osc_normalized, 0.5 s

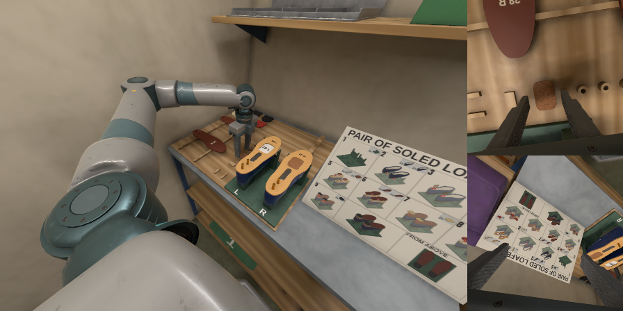R 414 -219 387, 48 26 -84, -47 88 0, 128. L 536 396 49, 0 0 -100, 100 0 0, 56. Base. Camera 114 57 538, 53 49 -69, 68 -73 0

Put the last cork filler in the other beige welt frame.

[0.000, 0.000, 0.000, 0.000, 0.000, 0.000, -1.00, 0.000, 0.001, -0.070, 0.000, 0.000, 0.000, 0.12, 0.000, 0.000, 0.000]
